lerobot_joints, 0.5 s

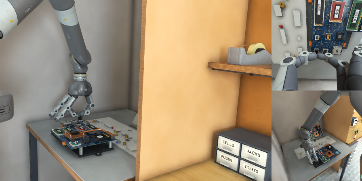R joints 16 40 18 105 -30 43 -148, 594 -18 69, 0 1 -100, -86 51 1, 0, tips 0 -11 159, 30 121 160, 0 9 161, -30 125 157. Torso joints 780. Base. Camera -464 -777 437, 90 40 -18, 41 -91 4
{"j1.pos": 16.4, "j2.pos": 40.4, "j3.pos": 18.0, "j4.pos": 105.4, "j5.pos": -30.0, "j6.pos": 43.4, "j7.pos": -148.3, "grip.pos": 0, "thumb_x.pos": 0.0, "thumb_y.pos": -11.1, "thumb_z.pos": 158.6, "index_x.pos": 30.3, "index_y.pos": 121.1, "index_z.pos": 160.3, "middle_x.pos": 0.0, "middle_y.pos": 8.8, "middle_z.pos": 161.0, "ring_x.pos": -30.3, "ring_y.pos": 125.2, "ring_z.pos": 156.5, "t1.pos": 779.6, "forward.pos": 0.0, "left.pos": 0.0, "turn_left.pos": 0.0}

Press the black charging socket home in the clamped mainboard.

{"j1.pos": 16.0, "j2.pos": 41.9, "j3.pos": 17.6, "j4.pos": 105.1, "j5.pos": -30.3, "j6.pos": 42.0, "j7.pos": -147.3, "grip.pos": 0, "thumb_x.pos": 0.0, "thumb_y.pos": -10.3, "thumb_z.pos": 157.5, "index_x.pos": 30.3, "index_y.pos": 121.5, "index_z.pos": 159.7, "middle_x.pos": 0.0, "middle_y.pos": 5.8, "middle_z.pos": 159.4, "ring_x.pos": -30.3, "ring_y.pos": 118.4, "ring_z.pos": 162.6, "t1.pos": 779.5, "forward.pos": 0.1, "left.pos": 0.0, "turn_left.pos": 0.0}
